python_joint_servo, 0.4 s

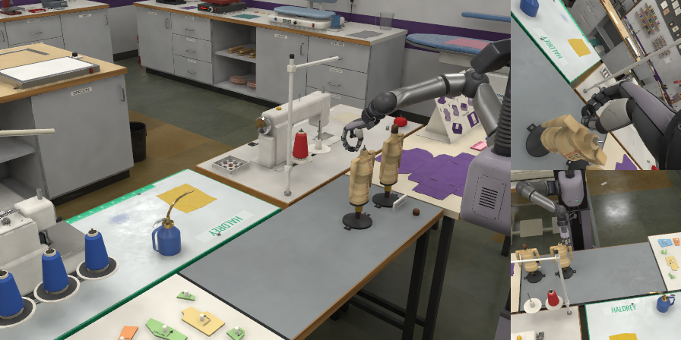R joints 132 35 55 102 88 56 -117, 555 -71 1072, 0 -1 -100, 100 5 0, 20, tips 12 22 104, 20 54 105, 5 55 105, -8 36 47. Torso joints 779. Base. Camera -314 1421 1795, 59 -68 -43, -75 -66 0
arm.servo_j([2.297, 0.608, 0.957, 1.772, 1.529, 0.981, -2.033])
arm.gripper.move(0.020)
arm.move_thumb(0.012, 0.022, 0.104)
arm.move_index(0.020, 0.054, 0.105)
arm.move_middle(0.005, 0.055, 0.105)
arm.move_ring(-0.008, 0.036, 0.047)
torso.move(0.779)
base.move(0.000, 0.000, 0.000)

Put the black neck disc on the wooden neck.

arm.servo_j([2.356, 0.834, 0.959, 1.856, 1.601, 0.958, -2.343])
arm.gripper.move(0.005)
arm.move_thumb(0.013, 0.034, 0.101)
arm.move_index(0.019, 0.048, 0.104)
arm.move_middle(0.005, 0.050, 0.103)
